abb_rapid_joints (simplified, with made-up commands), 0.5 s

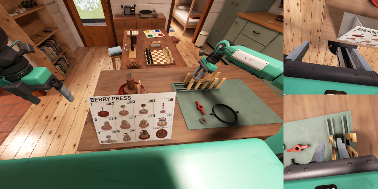R joints 84 65 -85 85 -74 82 -72, 615 -429 168, 0 34 -94, 100 0 1, 32. L joints 110 72 -80 137 -64 104 -110, 349 298 336, 0 0 -100, 1 -100 0, 110. Torso joints 633. Base. Camera 129 -6 616, 61 -5 -79, -8 -100 0
T_ROB_R: MoveAbsJ [83.8,65.1,-85.2,84.8,-74.1,82.1,-72.0], v10, fine, tool0;
T_ROB_R: g_MoveTo 31.7;
T_ROB_L: MoveAbsJ [110.0,72.1,-80.0,137.2,-63.8,104.3,-110.1], v10, fine, tool0;
T_ROB_L: g_MoveTo 110.0;
Set_torso [632.5];
Set_base [0.0,0.0,0.0];

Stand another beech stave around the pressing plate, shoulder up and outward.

T_ROB_R: MoveAbsJ [82.1,64.9,-87.5,84.1,-73.9,78.3,-73.7], v80, fine, tool0;
T_ROB_R: g_MoveTo 19.3;
